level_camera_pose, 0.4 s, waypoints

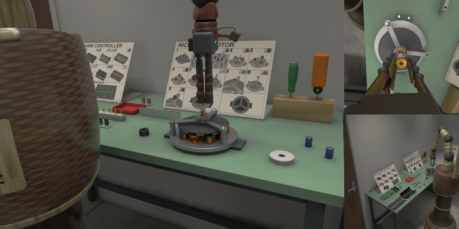R 90 215 800, 0 100 1, 34 -1 94, 26. Base. Camera 361, -2 32 95, 100 5 0
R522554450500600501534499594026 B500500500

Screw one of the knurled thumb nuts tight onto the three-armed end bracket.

R531561432501600500509500600017
